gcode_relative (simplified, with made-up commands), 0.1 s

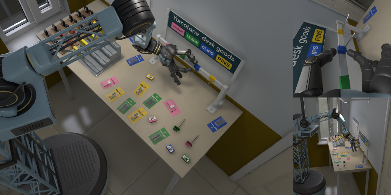R 865 21 1039, 73 -63 -28, -38 -3 -92, 31, tips 0 -30 176, 30 117 163, 0 25 177, -30 114 165. Base. Camera 303 -620 2087, 23 45 -86, 92 -39 4

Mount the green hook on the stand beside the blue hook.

G91 G1 X-2.4 Y2.4 Z1.4 A0.0 B0.0 C0.0 S33.9
